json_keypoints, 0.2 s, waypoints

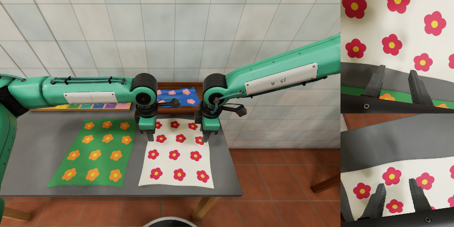R 460 -128 65, 0 -1 -100, -100 2 0, 40. L 464 73 64, 1 0 -100, -100 1 -1, 40. Base. Head 0 46. Camera 135 0 513, 70 0 -72, 0 -100 0
{"right": {"points": [459.6, -126.7, 185.1, 490.1, -128.6, 65.3, 430.1, -127.4, 65.0]}, "left": {"points": [463.1, 72.7, 183.9, 434.3, 73.0, 63.6, 494.6, 72.2, 64.2]}, "base": [0.0, 0.0, 0.000], "head": [0.003, 0.798]}

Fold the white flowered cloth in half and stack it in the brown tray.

{"right": {"points": [438.0, -125.9, 171.4, 468.0, -127.7, 51.4, 408.0, -126.5, 51.4]}, "left": {"points": [441.9, 72.6, 170.1, 412.2, 72.9, 50.0, 472.5, 72.1, 50.3]}, "base": [0.0, -0.1, 0.000]}
